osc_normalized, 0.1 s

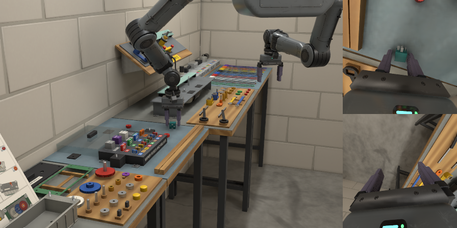R 504 -218 175, 0 0 -100, 0 100 0, 94. L 368 301 24, -1 -1 -100, 32 95 -1, 42. Base. Camera -1393 677 610, 94 -20 -29, -21 -98 0

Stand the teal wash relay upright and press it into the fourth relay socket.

[0.000, 0.000, 0.000, 0.000, 0.000, 0.000, -1.00, -0.001, 0.002, -0.015, 0.000, 0.000, 0.000, 0.11, 0.000, 0.000, 0.000]
